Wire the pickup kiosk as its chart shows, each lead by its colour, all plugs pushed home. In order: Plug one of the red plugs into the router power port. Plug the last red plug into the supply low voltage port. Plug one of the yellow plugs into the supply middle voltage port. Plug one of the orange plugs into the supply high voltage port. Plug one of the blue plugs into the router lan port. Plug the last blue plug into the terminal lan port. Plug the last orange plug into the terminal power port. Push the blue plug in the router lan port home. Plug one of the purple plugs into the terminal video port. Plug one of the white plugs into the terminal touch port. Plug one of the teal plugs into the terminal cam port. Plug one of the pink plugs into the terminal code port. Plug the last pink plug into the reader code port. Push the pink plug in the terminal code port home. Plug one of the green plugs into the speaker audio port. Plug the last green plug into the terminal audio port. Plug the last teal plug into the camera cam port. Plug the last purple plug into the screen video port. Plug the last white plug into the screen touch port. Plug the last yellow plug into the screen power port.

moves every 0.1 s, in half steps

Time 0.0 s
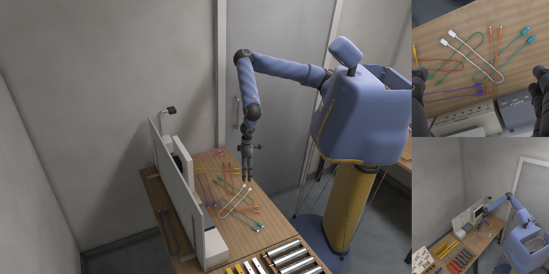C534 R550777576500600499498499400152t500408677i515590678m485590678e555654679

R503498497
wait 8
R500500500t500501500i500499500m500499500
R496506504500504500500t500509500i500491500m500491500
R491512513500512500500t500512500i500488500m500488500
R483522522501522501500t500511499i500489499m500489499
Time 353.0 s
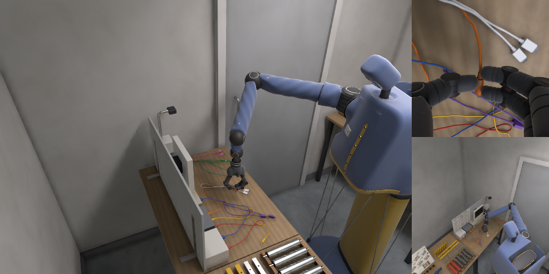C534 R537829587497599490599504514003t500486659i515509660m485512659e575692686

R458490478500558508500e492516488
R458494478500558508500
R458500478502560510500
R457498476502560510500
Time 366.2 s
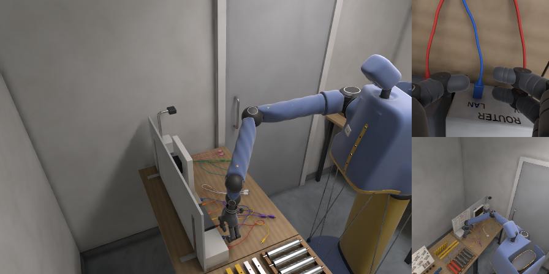C534 R523836509490599496549501413030t500474659i515525660m485528661e562712609

R584474542500472497500m500497500e491478563
R572484537498456496500e494480557
R559490533498448496500
R554494530498444496500
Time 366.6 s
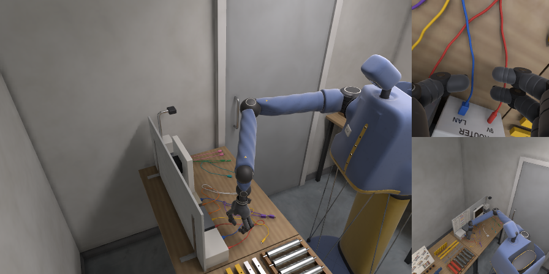C534 R538833517493599492574500433029t500474659i515525660m485525660e561706622

R552494529498442496500
R549494529500440494500
R546496526500440494500e501482528
R545498525500442494500e498476520
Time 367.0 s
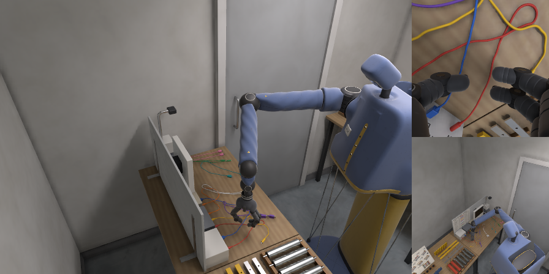C534 R548832523500599489596497471029t500474659i515525660m485525660e561702630

R544498526500442494500
R542498525500440494500
R539498525500440494500
R541498524501442496500
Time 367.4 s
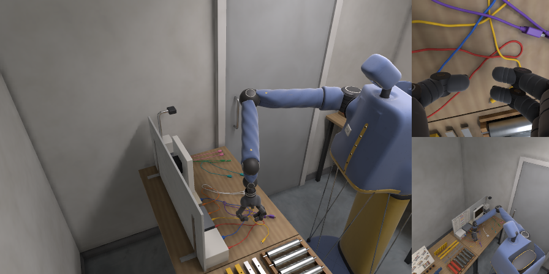C534 R556832528506599490599494509029t500474659i515525660m485525660e561697634

R542498525501442496500
R543496524501440496500e501470490
R542498525501440496500
R542496525503442497500
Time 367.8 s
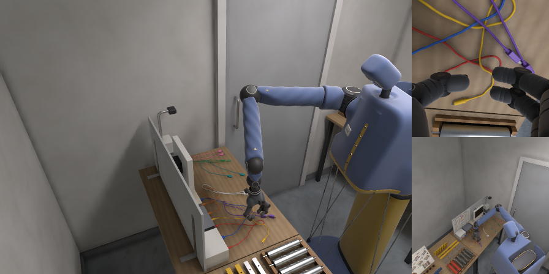C534 R564832534512599495585492551029t500474659i515525660m485525660e561690632

R546498526504442496500
R546498526504442496500
R548498528503444497500
R552498529503446497500e503470476
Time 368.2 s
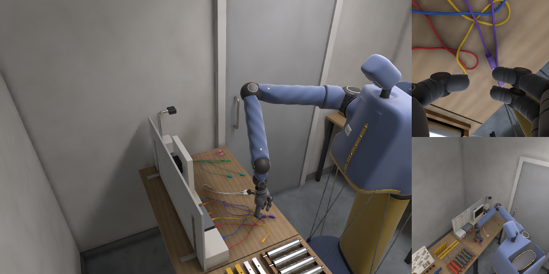C534 R574832540515599502556490582029t500474659i515525660m485525660e562685629

R554498530504450498500e503470476
R551496528504456498500
R541498524504468498500
R526498516501482499500
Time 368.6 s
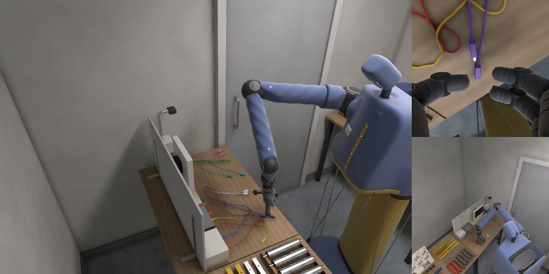C534 R584832547513599509527488596029t500474659i515525660m485525660e562680625

R513498507501492499500
hold
hold
hold
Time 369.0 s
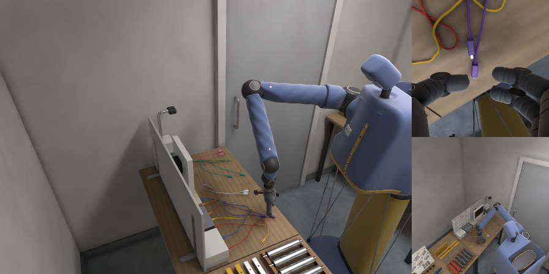C534 R586832548514599510523487596029t500474659i515525660m485525660e562679624

R504508496497500503500t500505500i500495500m500495500
R505518494493500507500
R505532491485500513500i500495500m500494500
R507540490478500518500t500503500i500495500m500495500
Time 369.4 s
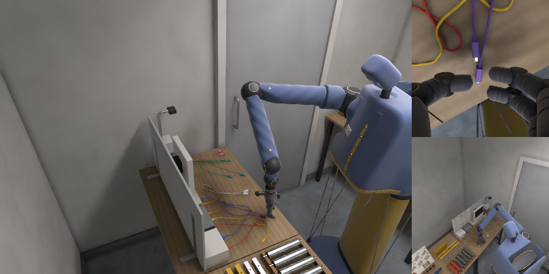C534 R586838546507600502524496597019t500478659i515520660m485519660e562683627

R507544490479502516500
R505542491484502512500t500503500e497560538
R504532493t500500499i500499499m500498499e497562536
R504520498t500503498i500496498m500496498e500550530
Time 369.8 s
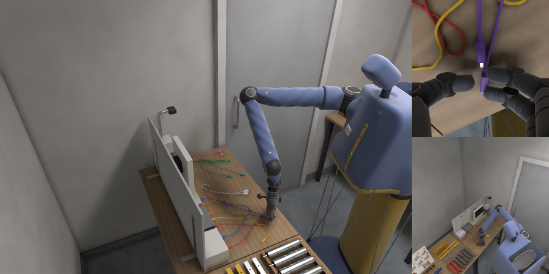C534 R586845545501600493525506597013t500480658i515517660m485515659e561694634

R503510503t500500499i500499500m500501501e499530518
R505508507t500503499i500498499m500500501e501516514
R505502507t500504499i500497499m500500503
R505504510t500500502i500501501m500505505
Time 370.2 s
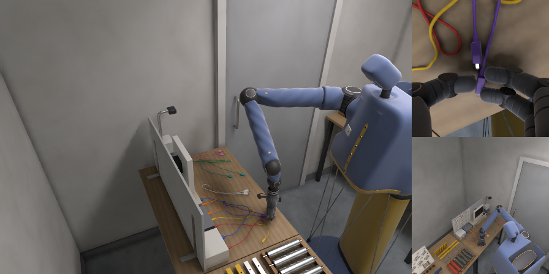C534 R587846546500600493524506597006t500483657i515514659m485511655e561697637

R505500510t500499502m500508507
R506502511m500509507
R506504511t500499500m500510507
R505506510i500501500m500508506
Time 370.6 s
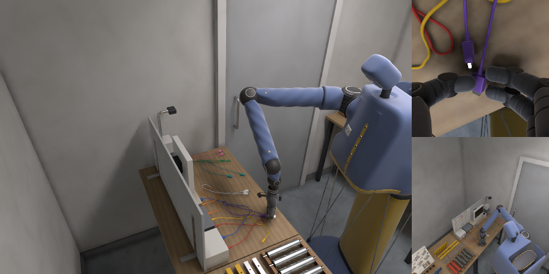C534 R588847549500600493525507597013t500482659i515516660m485519662e561697639

R506502508m500500499
R506500508m500497498
R506500508m500496498
R505502510
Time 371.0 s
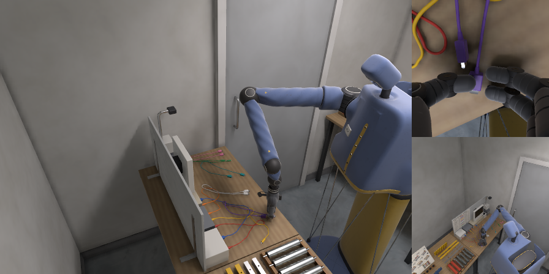C534 R588847551500600493525507597012t500482658i515516660m485517661e562697641

R505502510510500498500m500499499
R505502510518500495500t500500501
R503500503525500493500
R501500501525500493500
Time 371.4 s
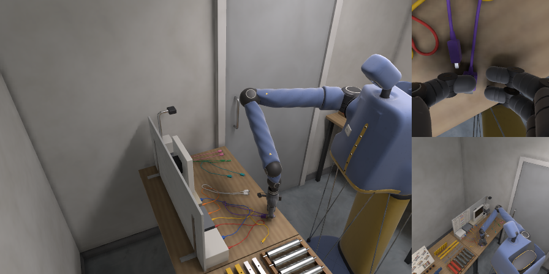C534 R589847553504600505524494597011t500483657i515516660m485517660e561696633

Rt500499502
R501502501507500498500t500498503
hold
hold
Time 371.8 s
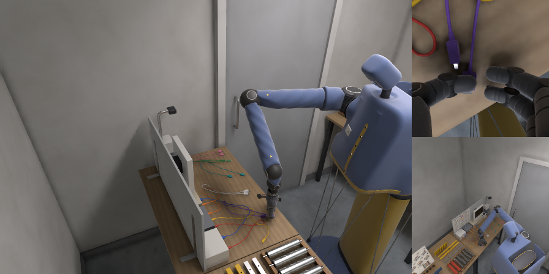C534 R589847553505599509524490596011t500483657i515516660m485517660e561695628

Rt500498503
Rt500497504
Rt500499503i500499500m500498500
R500504494t500499501
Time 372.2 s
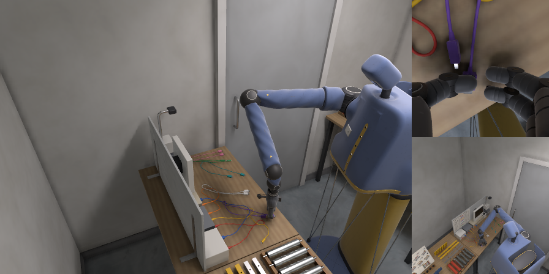C534 R589847553505599510524489596009t500484658i515516660m485516660e561695628

R498504487t500502499i500497498m500497498
R496502483t500504499i500495498m500495498
R496500480t500497503i500500501m500500501
R498500485492500500500
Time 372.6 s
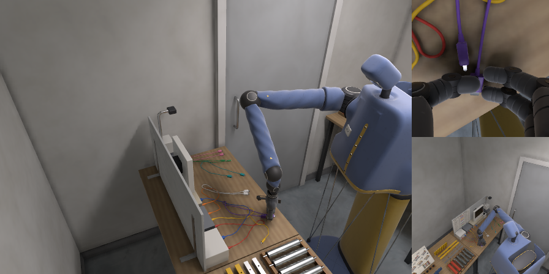C534 R588847550505599509524490596004t500487656i515514659m485513660e561696625

R500502492480502498500t500494504i500502501
R500504500473504497500t500495504m500501500e504518593
R501504501472504498500t500495504
R501502499482504499500t500494504
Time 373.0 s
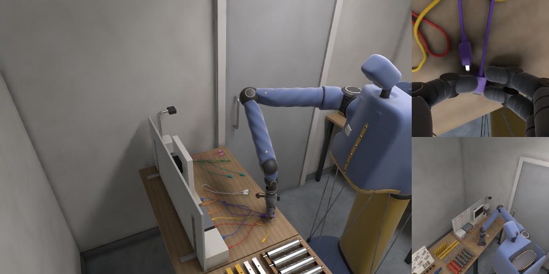C534 R587847549506599492527507596008t500485657i515515660m485516660e562698641

Rt500494504m500499499
R501502496497500500500t500495504
Rt500495505
hold
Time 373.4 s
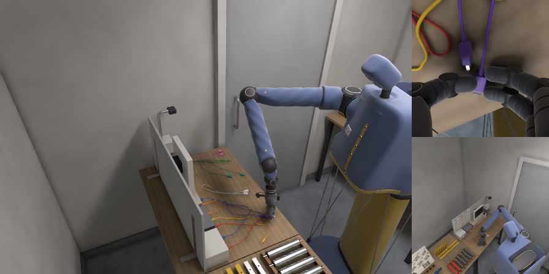C534 R587847549506599490527508596009t500484658i515515660m485516660e562699645

hold
Rt500495505m500499500
hold
R500502494
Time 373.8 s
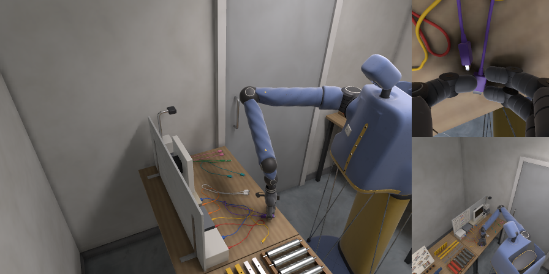C534 R587847549506599489527509596008t500484658i515515660m485515660e562699645

R500500492t500494505
R498502490
R500506494
R501508496
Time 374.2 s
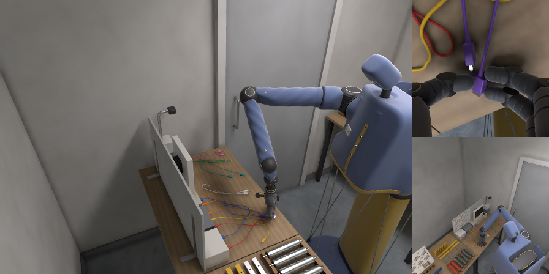C534 R587847548506599489527509596013t500480661i515515660m485516660e562699644

Rt500499502
Rt500501500m500499500
R501506499t500505497i500498499m500497499
Rt500506496
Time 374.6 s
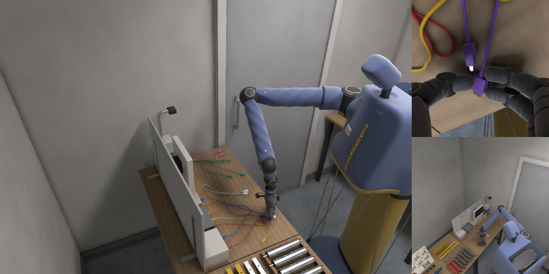C534 R587847548506599489527509596013t500480659i515514659m485518661e562699644

Rt500502499i500499500m500497499
R503504500t500498502i500501500m500498499
R503504500t500496503i500503501m500500499
R503504503
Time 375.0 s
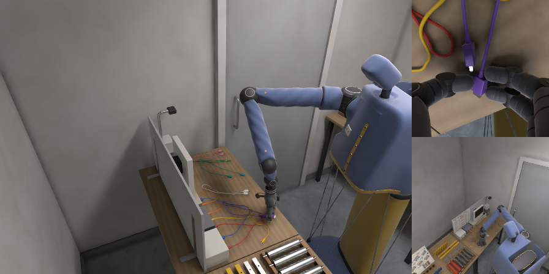C534 R587848548506599489527509596015t500479660i515515660m485518660e562699644

Rt500498502
R503500503t500501500i500502500
R504500501t500501500m500499500
R503502500
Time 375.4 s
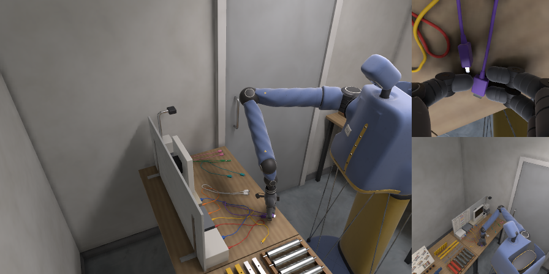C534 R587849549506599489527508596017t500479660i515517660m485519660e562700645

R501502499
R500504497
R501504496
R501504496
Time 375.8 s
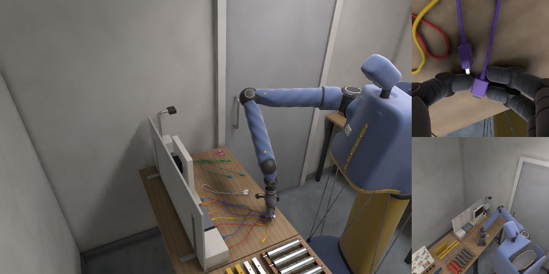C534 R587849549506599490527508596017t500479661i515517659m485518660e562700644

hold
hold
R501502499508502497500t500500499
R501502499514506494500
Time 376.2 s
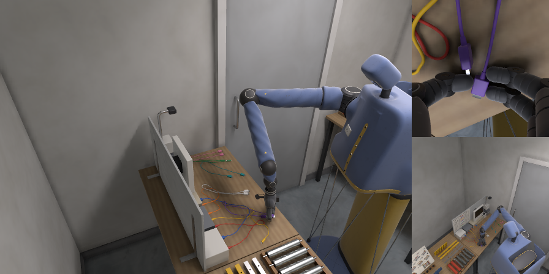C534 R587850549507599493528504596016t500479660i515517659m485518660e562700642

R500502497518508492500i500501502
R500502500518506492500
R501502501520506494500t500500502i500502502
R500502503518506492500m500498499
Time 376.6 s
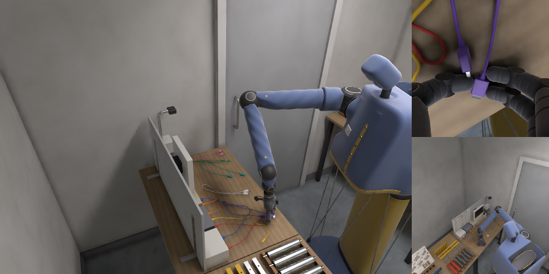C534 R587850549512599503532493594016t500479659i515517660m485519660e561700632

R500504503513504495500
Ri500500499
Rt500499503
hold
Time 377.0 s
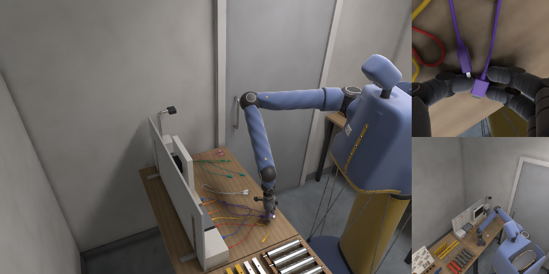C534 R587849549514599508534488593016t500480659i515518660m485518660e561699629

Rt500500501i500495500m500499499
R500506503m500499500
R499504504t500499500i500495500
Rt500506497i500496497m500494497
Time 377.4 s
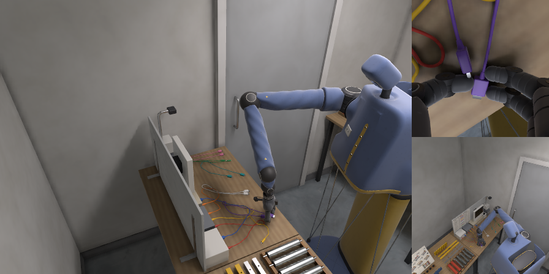C534 R587849549514599508533488593015t500480658i515515661m485519661e561699629

Rt500513494i500491494m500489494
Rt500517491i500488492m500485492
hold
hold
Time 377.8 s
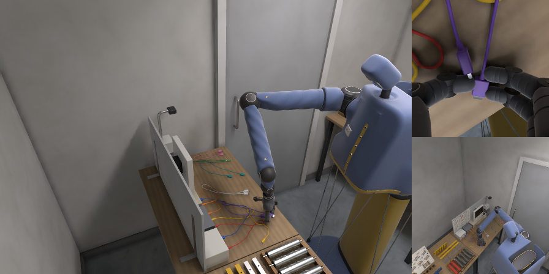C534 R586850549514599508534487593012t500482657i515514659m485518660e561699629

hold
Rt500516491i500488494
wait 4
R501498499
hold
hold
hold
Rt500515492i500489494m500486493
Rt500508496i500496497m500493496
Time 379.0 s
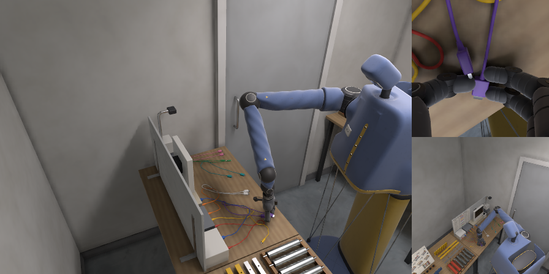C534 R586850550514599508534487593011t500482657i515514659m485518660e561699629

Rt500497500i500506500m500502499
Rt500492501i500510501m500506500
Rt500491502i500510501m500507500
Rt500492502
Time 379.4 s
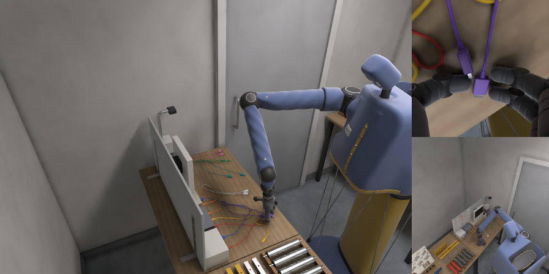C534 R586849550514599508534487593025t500476657i515524660m485524660e561699629

Rt500494502i500502500m500502500
Rt500495502
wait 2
Rt500497503
R503502500
R503504500t500497503
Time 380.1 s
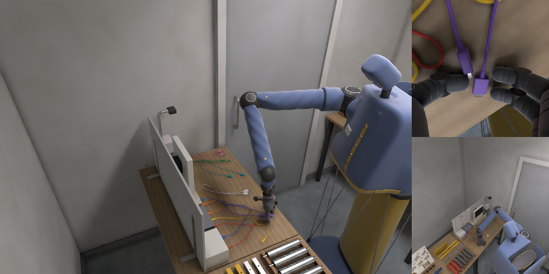C534 R586849550514599508534488593029t500473658i515525660m485525660e561699629

hold
hold
Rt500497503
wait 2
R502502504t500503501i500495500m500496500
R500500506t500504501
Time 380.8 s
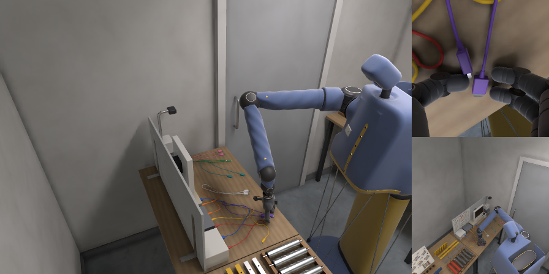C534 R586849550514599508534488593026t500475658i515522660m485523660e561699630

R500500506i500495500m500496500
Rt500503500i500495500m500496500
Rt500503500i500495500m500496500
Rt500503500i500495500m500496500
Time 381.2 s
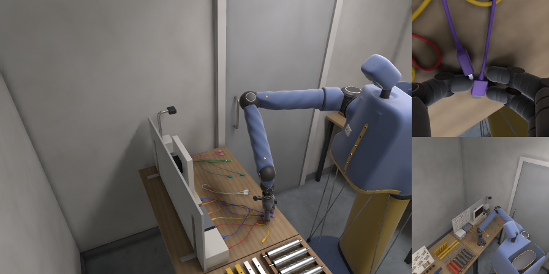C534 R586849551514599508534487593016t500479658i515516660m485519660e561699630

Rt500503500i500495500m500496500
Rt500498500i500495500m500501500
Ri500495500m500501500
Rt500501500i500500499m500499500
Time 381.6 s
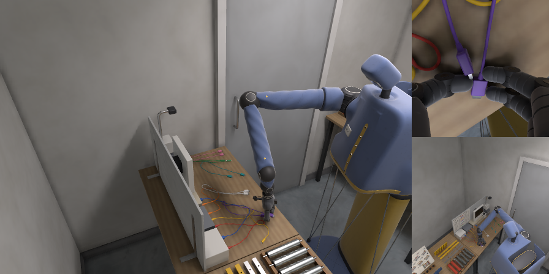C534 R586849551514599508534487593014t500478658i515511660m485519660e561699630

Rt500507498i500496498m500494498
Rt500514494i500492495m500489495
Rt500518491i500487493m500485493
Rt500517490
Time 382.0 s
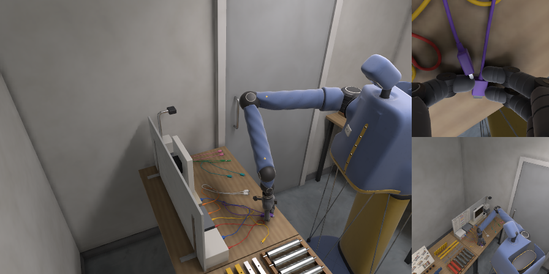C534 R586849551514599508534487593011t500481659i515511659m485517660e561699630

Rt500517490i500487493m500485493
hold
Rt500518489
Ri500487493m500485493
R503494500
R500478500
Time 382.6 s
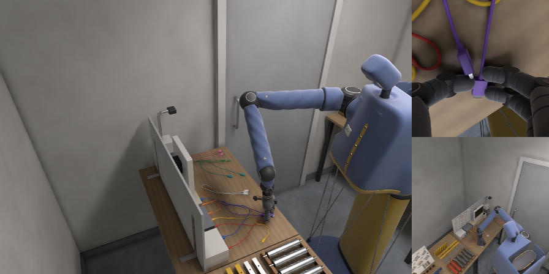C534 R586849551514599508534487593010t500481659i515511659m485517660e561699630

R496454502500504500500
R487428505500518500500
R478416512500530500500
R465416520501538499500e508452562
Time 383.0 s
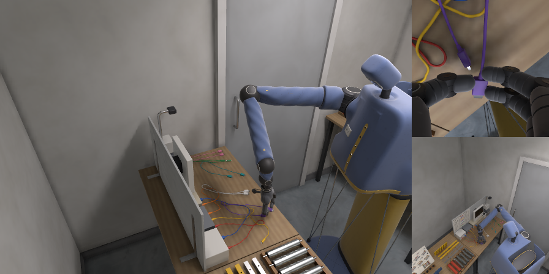C534 R583836552515599506545488589010t500481659i515511660m485517660e562690638

R454428526501542499500e511460562
R445442528500544500500e513472566
R439456531500546500500
R435462532500548500500
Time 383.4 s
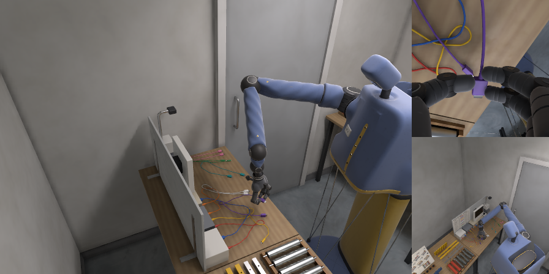C534 R571823558516599501571488570010t500481659i515511660m485517660e564683652

R436466534500548500500
R439468534500550500500
R439470534500552500500
R440474532500552500500
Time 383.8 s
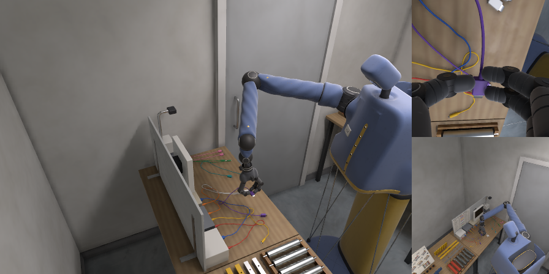C534 R557816566516599495591487539010t500481659i515511660m485517660e568683666

R438478532500550500500e515502549
R438484532500550500500
R438490532501552501500
R439500534500552503500
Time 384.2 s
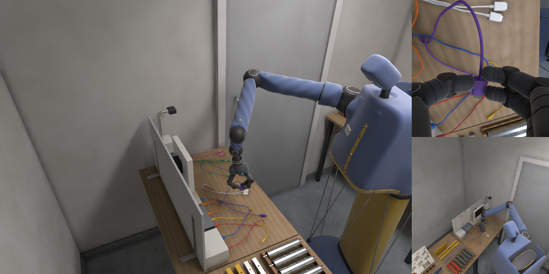C534 R543813573513598489599487502010t500481659i515511660m485517660e571684675

R438508535500552503500
R436516534499552501500
R438520532499550501500e508530524
R440524532500550503500e506526520
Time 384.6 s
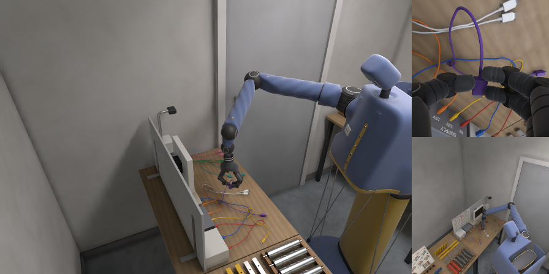C534 R531816580509598485594487468010t500481659i515511660m485517660e573690683

R438524532500550503500
R436526534501548501500
R436528534500548500500
R432530530500546503500
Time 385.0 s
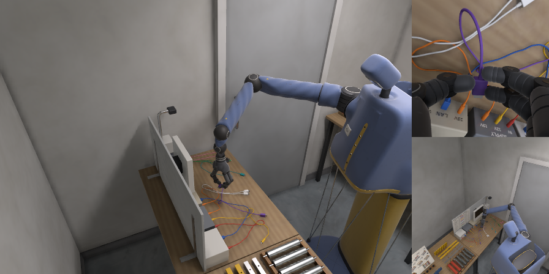C534 R515823589503598483573487433010t500481659i515511660m485517660e574696685

R427536526500542503500
R423540513500540503500
R422546499500534503500e481544455
R426550486500522503500e478538439
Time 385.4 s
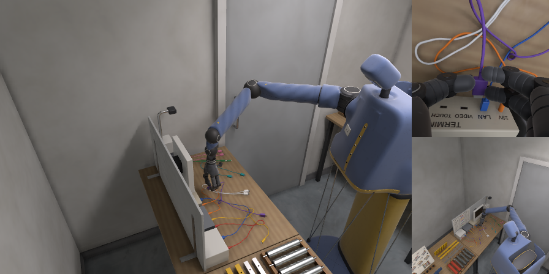C534 R498832593497598483551487415010t500481659i515511660m485517660e572705680

R434546480500510503500e477536433
R452532481e482532446
R475520485502500504500
R491504492
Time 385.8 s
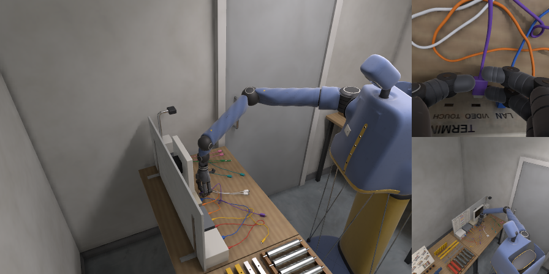C534 R488841590496599483547487412010t500481659i515511660m485517660e568711670

hold
R503498497
hold
hold
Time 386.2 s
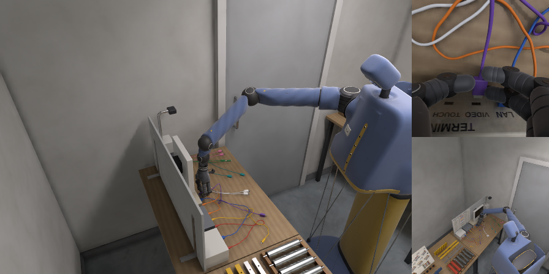C534 R487841589495598483547488413010t500481659i515511660m485517660e568711669

R497498494499500499500
R493498493
R490498493499500499500
R491496495497500497500
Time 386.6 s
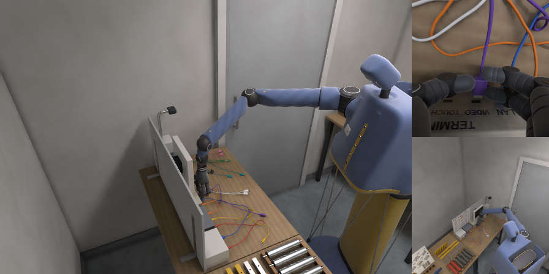C534 R485841589496598482547486413010t500481659i515511660m485517660e567711667

R491496495
R491498495
R493500493
R493498496
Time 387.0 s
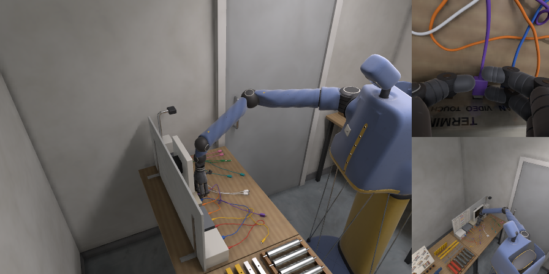C534 R484841588498598481547485413010t500481659i515511660m485517660e567712665

R490496493
R488498492
R485496489
R484496488
